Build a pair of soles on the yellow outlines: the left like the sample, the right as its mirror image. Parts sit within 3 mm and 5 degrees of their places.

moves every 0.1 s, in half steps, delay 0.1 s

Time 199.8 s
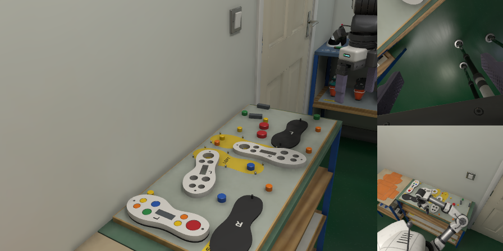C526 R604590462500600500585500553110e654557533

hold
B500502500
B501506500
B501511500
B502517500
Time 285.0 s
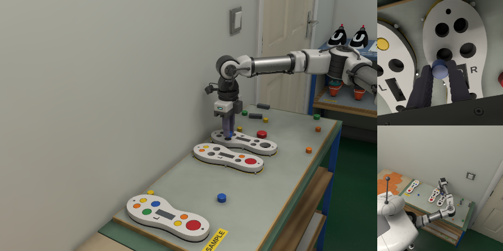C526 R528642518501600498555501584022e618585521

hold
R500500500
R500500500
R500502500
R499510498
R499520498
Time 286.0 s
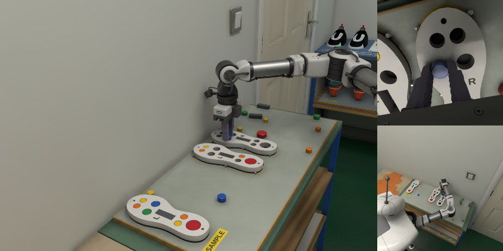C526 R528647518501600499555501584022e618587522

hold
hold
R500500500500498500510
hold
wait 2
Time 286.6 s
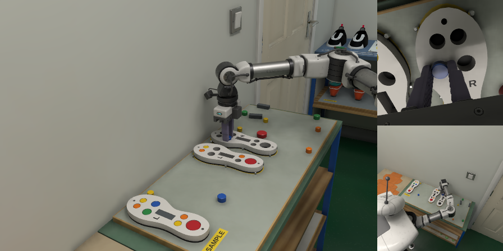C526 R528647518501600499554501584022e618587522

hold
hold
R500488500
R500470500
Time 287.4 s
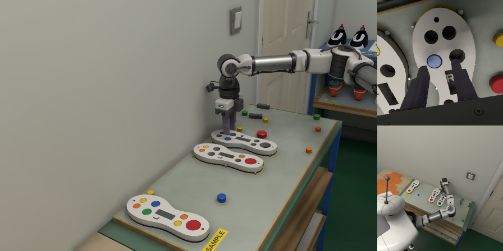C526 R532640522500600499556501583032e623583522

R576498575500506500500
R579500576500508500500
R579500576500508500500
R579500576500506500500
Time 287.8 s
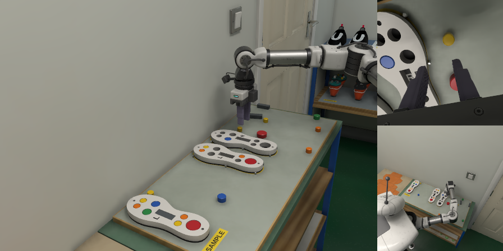C526 R547639538500600499560501580035e638584523

R576502575500506500500e556508496
R576504575500508500500e549512496
R565508566500506500500
R548512548500504500500
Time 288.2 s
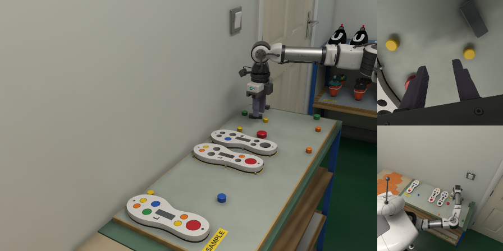C526 R563640553500600499564501577035e648586522

R528510527
R511506510
hold
hold
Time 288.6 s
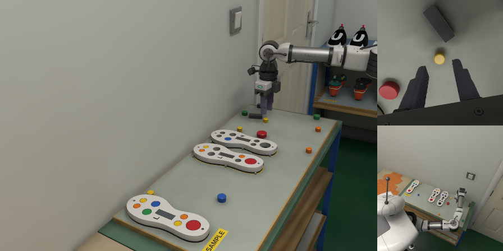C526 R568641558500600498564501576035e650586522

R500500500
R500508500500502500500
R498520501
R498530501
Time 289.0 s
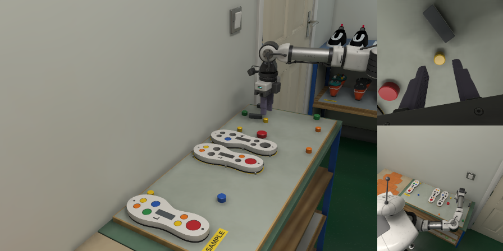C526 R568643558499600499565501576035e650587522

R498532501
R499530498502500499500
R499526498
R500518500
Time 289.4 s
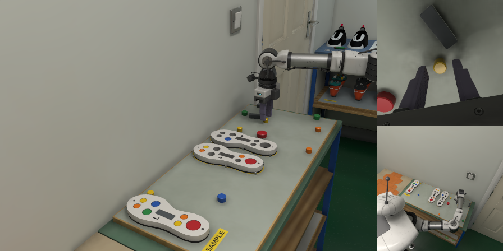C526 R568649558500600499565501576035e650590522

hold
hold
R500500500500500500475
hold
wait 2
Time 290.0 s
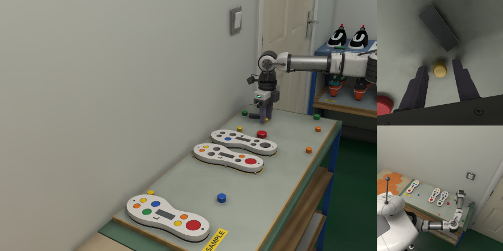C526 R568650558500600499565501576035e650591522

hold
hold
R500496500
R500480500
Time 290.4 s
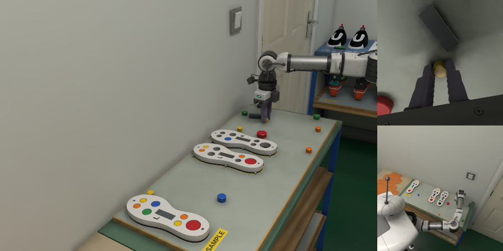C526 R568650558500600499565501576017e650590522

R499460498
R499442498
R495438489
R486458457499496498500
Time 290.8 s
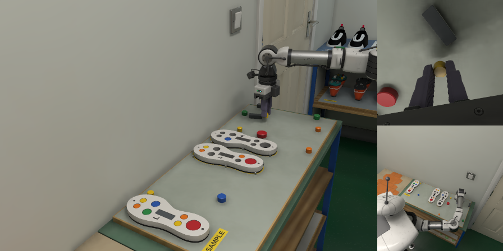C526 R568642558500600499565501576017e650585522

R472482423497494499500
R465496404498492501500
R462500399500492500500
R463502396500492500500
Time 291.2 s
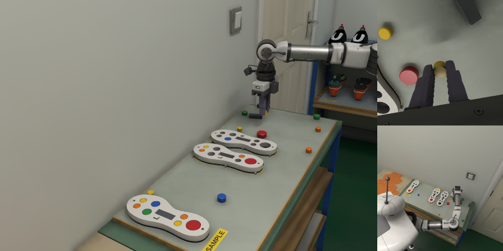C526 R562638542500600499562501579017e649583522

R463502396498490501500
R465510400498492501500
R466520406500492500500
R472524426500494500500
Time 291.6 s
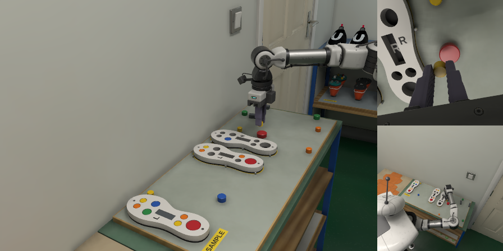C526 R555639521500600499557501582017e644583522

R482520450498496501500
R492510475498498501500
hold
hold
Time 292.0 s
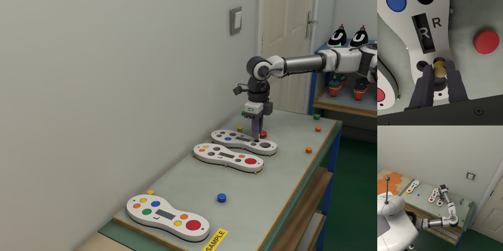C526 R551642512500600499555501584017e641584523

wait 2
R498510501
R498520501
R501524502
R503520501
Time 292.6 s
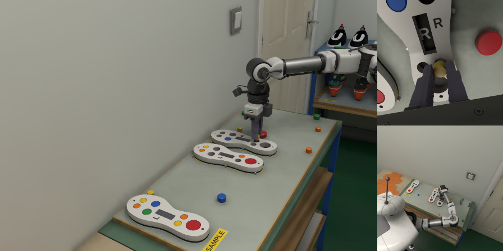C526 R551645512500600499555501584017e641586523

R500512500
hold
hold
hold
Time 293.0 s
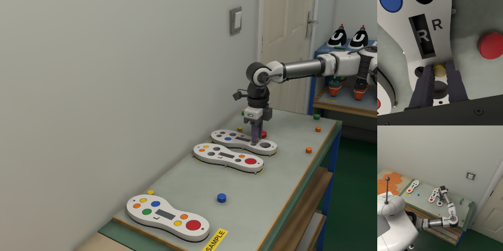C526 R551647512500600499555501584017e641587523

R500500500500500500510
hold
hold
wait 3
R500490500
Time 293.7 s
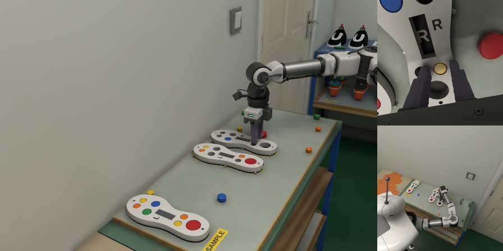C526 R551647512500600499555501584027e641587523

R500472500
R505462509
R514464527
R522476552499500498525
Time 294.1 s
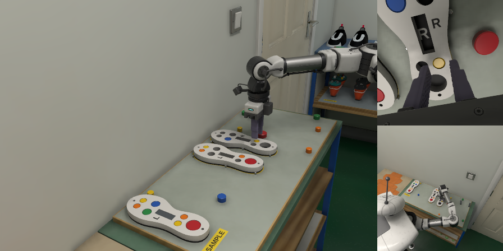C526 R552640514500600499555501584027e642583522

R530492573
R532506572500500500500
R526512554
R514512531
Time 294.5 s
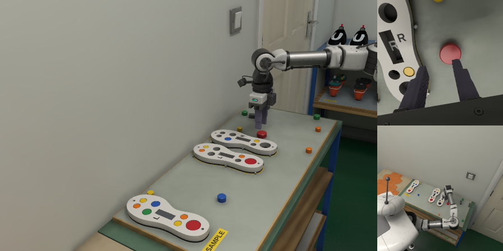C526 R558640528500600498555501584049e648584522

R507506515
hold
hold
hold
hold
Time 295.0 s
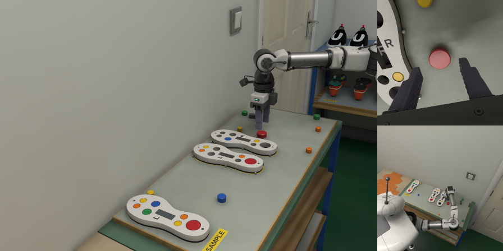C526 R559641530500600499555501584052e649585522

hold
R499514498
R497528499
R497534499
R500532500
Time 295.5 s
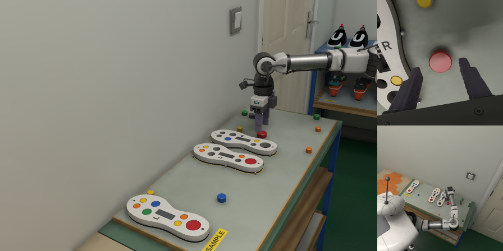C526 R559646530500600499555501584052e648587522

R502526499
R500522500
R500514500
hold
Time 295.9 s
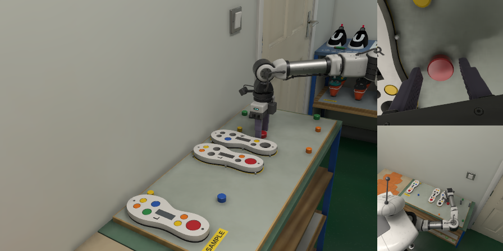C526 R559650529500600499555501584052e648589522

hold
R500500500500500500474
hold
hold
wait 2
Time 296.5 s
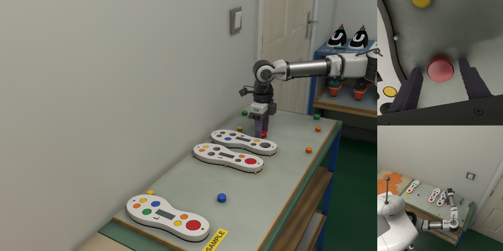C526 R559650529500600499555501584037e648589522

hold
R500496500
R500480500
R500460500
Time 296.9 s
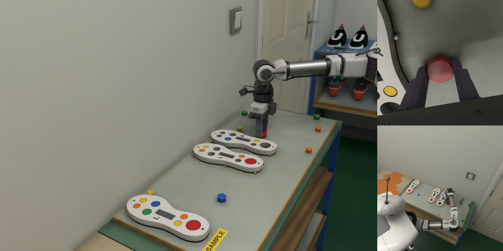C526 R559649529500600499555501584034e648588522

R499444498500500500490e499476498
R499438491e499478498
R496458458
R494484424
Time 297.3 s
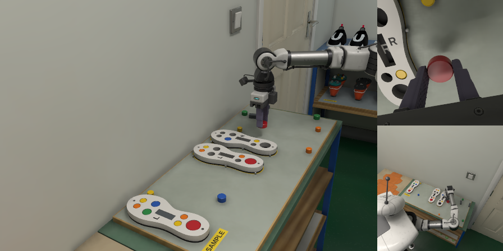C526 R558638526500600499555501584034e648584522

R493508404
R494518405
R496522423
R497518448
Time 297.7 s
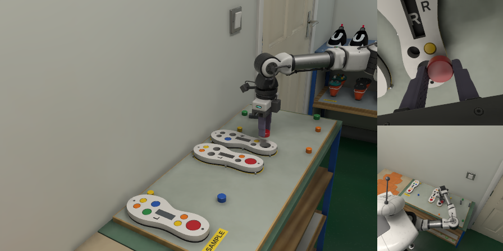C526 R557641508500600499555500584034e646584522

R498512473
hold
hold
hold
R500510500
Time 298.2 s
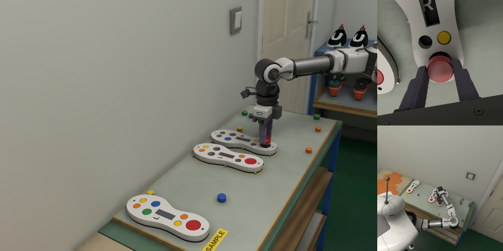C526 R557642504500600499555501584034e646584522

R500520500
R500524500
R500520500
hold
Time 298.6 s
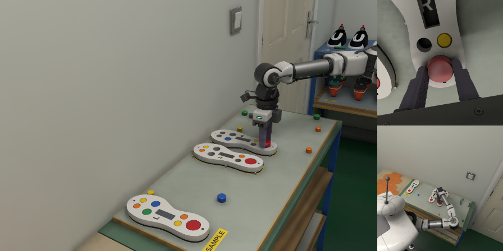C526 R557646504500600499555501584034e645586522

hold
hold
R500500500500500500510
hold
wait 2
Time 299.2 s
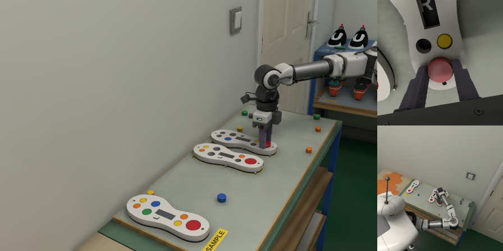C526 R557647504500600499555501584035e645587522

hold
hold
R500496500
R500480500
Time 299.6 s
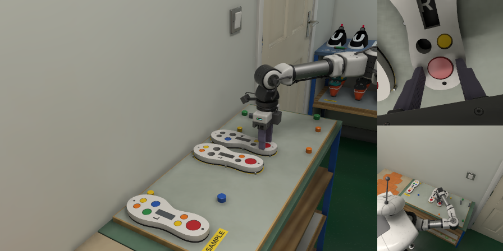C526 R557646504500600499555501584044e645587522

R504462500
R527460495
R557470489500500500491
R585486486
